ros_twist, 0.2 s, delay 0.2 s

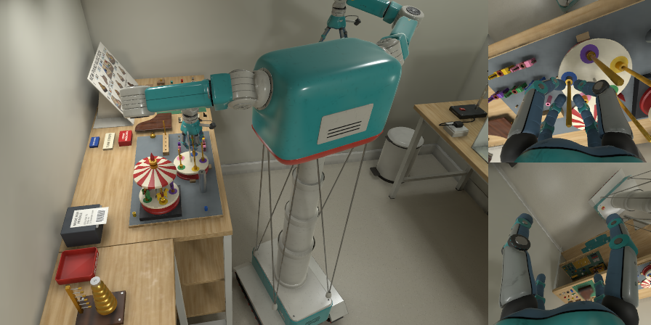R 447 -370 380, 0 0 -100, 0 100 0, 126, tips 0 -73 123, 72 0 123, 0 72 123, -72 0 123. L 325 360 105, 0 0 -100, -98 -21 0, 21, tips 0 17 124, 17 0 123, 0 -17 124, -17 0 123. Base. Camera -811 673 1010, 68 -33 -65, -42 -91 2

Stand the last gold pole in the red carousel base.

right_twist: {linear: {x: 0.000, y: 0.000, z: 0.000}, angular: {x: 0.00, y: 0.00, z: 0.00}}
right_gripper: {position: 0.126}
right_thumb: {thumb_x: 0.000, thumb_y: 0.000, thumb_z: 0.000}
right_index: {index_x: 0.000, index_y: 0.000, index_z: 0.000}
right_middle: {middle_x: 0.000, middle_y: 0.000, middle_z: 0.000}
right_ring: {ring_x: 0.000, ring_y: 0.000, ring_z: 0.000}
left_twist: {linear: {x: 0.032, y: 0.011, z: 0.169}, angular: {x: 0.00, y: -0.01, z: 0.07}}
left_gripper: {position: 0.024}
left_thumb: {thumb_x: 0.000, thumb_y: 0.000, thumb_z: 0.000}
left_index: {index_x: 0.000, index_y: 0.000, index_z: 0.000}
left_middle: {middle_x: 0.000, middle_y: 0.000, middle_z: 0.000}
left_ring: {ring_x: 0.000, ring_y: 0.000, ring_z: 0.000}
cmd_vel: {linear: {x: 0.000, y: 0.000}, angular: {z: 0.00}}
